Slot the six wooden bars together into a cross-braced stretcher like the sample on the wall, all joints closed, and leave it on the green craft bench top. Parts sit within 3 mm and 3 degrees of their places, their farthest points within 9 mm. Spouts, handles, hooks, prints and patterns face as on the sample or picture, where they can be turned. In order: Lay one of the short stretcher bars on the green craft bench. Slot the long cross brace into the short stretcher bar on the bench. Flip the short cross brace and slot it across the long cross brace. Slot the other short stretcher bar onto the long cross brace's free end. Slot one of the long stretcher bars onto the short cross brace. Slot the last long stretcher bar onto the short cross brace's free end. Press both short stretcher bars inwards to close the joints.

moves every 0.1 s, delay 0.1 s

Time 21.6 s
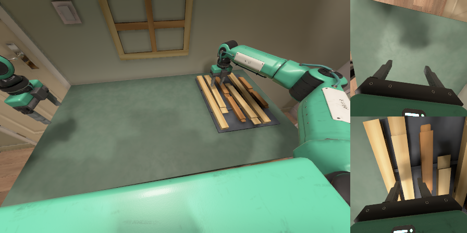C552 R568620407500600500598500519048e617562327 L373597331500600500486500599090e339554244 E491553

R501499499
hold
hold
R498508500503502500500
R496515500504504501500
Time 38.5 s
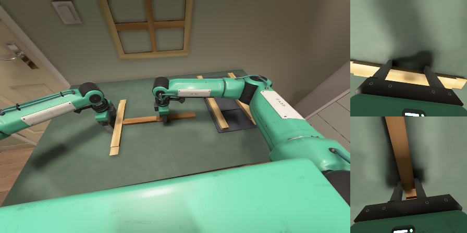C552 R486634349499600500513500401031e579577341 L419634342500600500488500599090e351568277 E491553

R498499499
R499499499
hold
hold
R501499499500500500513 L500496499
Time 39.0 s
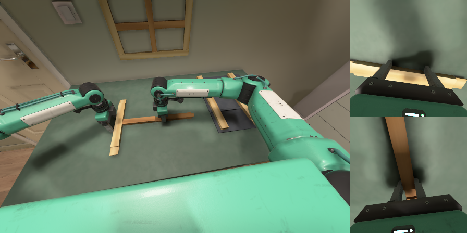C552 R485634349499600500513500401031e578577341 L419634342500600500488500599090e351568277 E491553

R501497499 L498493499
R501486499 L497490499
R503475500500501500500 L496487499
R513471503500504500500 L497484498
R525474507500507500500 L498482498
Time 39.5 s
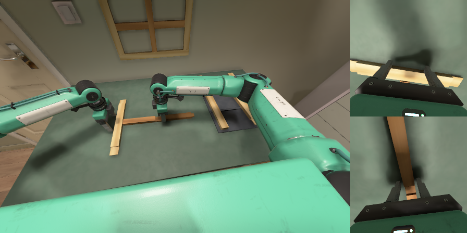C552 R486627349499600500511500401044e580573341 L417630342500600500488500599090e350566275 E491553

R539483511500511500500 L499482499
R547492514500514500500 L499483499
R551496516500516500500 L499485499e499492500
R552496515500516500500e542494485 L498487499
R552496515500516499500 L499490499
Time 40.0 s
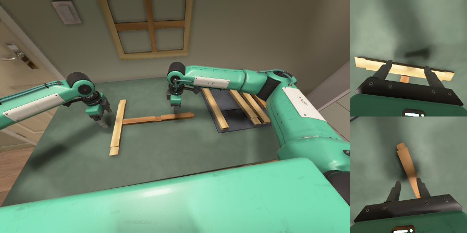C552 R508621356499600500487500401044e602569335 L416622341500600500488500599090e349562274 E491553

R552496516500515499500 L500493499
R551497516500515500500
R551497515500516500500 L500498500
R552496515500516500500
R552496515500516499500
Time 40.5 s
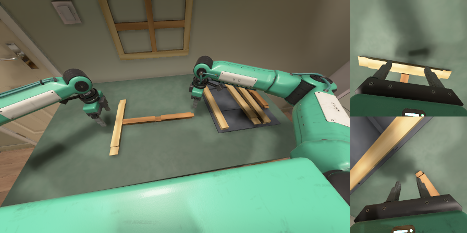C552 R536619365499600500459500409044e622567323 L415619341500600500488500599090e349562274 E491553

R551496516500515499500
R550496516500515500500
R551497515500516500500
R551497514500516499500e520492481
R551496515500515499500
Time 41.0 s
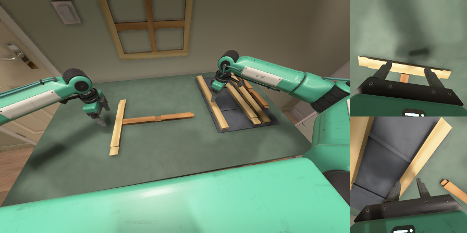C552 R561618373499600500437499423044e633565313 L415619341500600500488500599090e349562275 E491553

R551495516501515500500
R550496515501515500500
R551497515500516499500
R551496515500516499500
R550496515500515500500
